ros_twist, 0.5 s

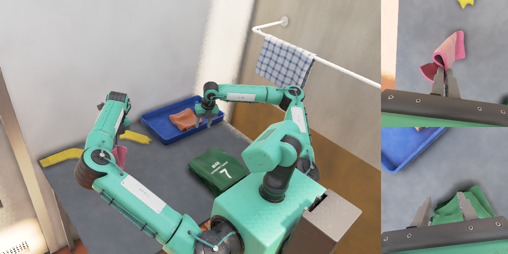R 616 -271 186, 9 0 -100, -50 -87 -5, 50. L 696 181 230, -1 15 -99, 5 -99 -15, 5. Base. Camera -193 639 1100, 56 -57 -61, -66 -75 9

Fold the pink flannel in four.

right_twist: {linear: {x: 0.000, y: 0.001, z: 0.000}, angular: {x: 0.00, y: 0.00, z: 0.00}}
right_gripper: {position: 0.050}
left_twist: {linear: {x: -0.006, y: 0.093, z: 0.092}, angular: {x: -0.24, y: -0.01, z: 0.01}}
left_gripper: {position: 0.004}
cmd_vel: {linear: {x: 0.000, y: 0.000}, angular: {z: 0.000}}
